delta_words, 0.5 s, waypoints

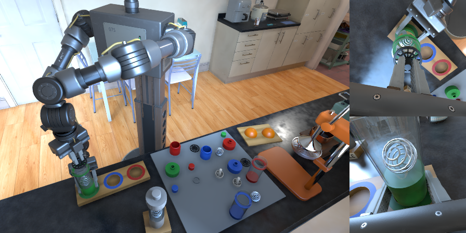R -326 795 452, 41 35 -84, -90 0 -44, 56. L -320 604 453, 0 100 1, 57 -1 82, 12. Base. Camera 835, 3 65 76, 100 -5 0

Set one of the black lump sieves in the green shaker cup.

R up 1 tipaway 0 close 10 L left 6 down 8 tipnear 1 ccw 4 close 4
